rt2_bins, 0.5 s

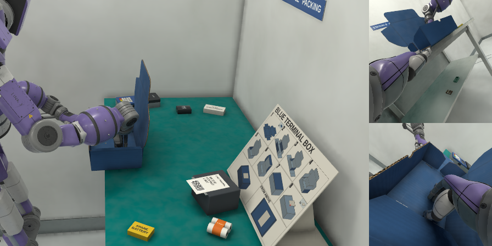R 407 -6 838, 1 -4 -100, -4 100 -4, 33, tips 15 23 124, 21 71 125, 4 72 125, -12 73 121. L 260 271 742, 41 -39 -82, -60 57 -57, 29, tips 56 -104 74, 26 -143 97, 4 -153 103, -18 -145 98. Base. Camera 337 -1369 1646, 20 87 -45, 98 -19 6

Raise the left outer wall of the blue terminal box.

0 128 128 128 128 128 128 165 128 128 128 128 128 128 128 128 128 128 128 128 137 132 154 139 138 107 177 128 128 128 128 128 128 128 128 128 128 128 128 128 128 128
